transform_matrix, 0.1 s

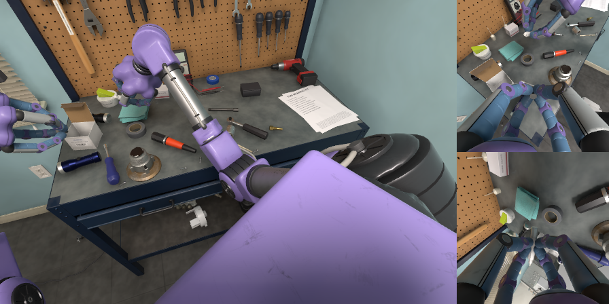R 760 -265 1077, 61 18 -78, -44 89 -14, 6, tips 0 -12 175, 14 5 176, 2 13 176, -13 -6 176. L 722 -36 1105, 12 -70 -71, -64 -60 48, 8, tips 0 14 178, 13 -1 178, -1 -14 178, -15 1 178. Camera 75 -55 1526, 46 -46 -76, -71 -71 0
right matrix: -0.663 -0.441 0.605 0.760 -0.426 0.887 0.179 -0.265 -0.615 -0.139 -0.776 1.077; gripper: 0.006; thumb: 0.000 -0.012 0.175; index: 0.014 0.005 0.176; middle: 0.002 0.013 0.176; ring: -0.013 -0.006 0.176
left matrix: 0.757 -0.643 0.121 0.722 -0.397 -0.598 -0.696 -0.036 0.520 0.479 -0.707 1.105; gripper: 0.008; thumb: 0.000 0.014 0.178; index: 0.013 -0.001 0.178; middle: -0.001 -0.014 0.178; ring: -0.015 0.001 0.178

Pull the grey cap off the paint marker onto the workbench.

right matrix: -0.748 -0.403 0.527 0.764 -0.441 0.895 0.058 -0.315 -0.496 -0.189 -0.848 1.063; gripper: 0.000; thumb: 0.000 0.003 0.165; index: -0.013 0.000 0.158; middle: 0.000 -0.013 0.158; ring: 0.012 0.000 0.158
left matrix: 0.769 -0.628 0.114 0.708 -0.380 -0.595 -0.708 -0.023 0.513 0.501 -0.697 1.068; gripper: 0.000; thumb: -0.001 -0.007 0.165; index: -0.016 0.004 0.157; middle: 0.003 0.017 0.155; ring: 0.017 -0.004 0.154
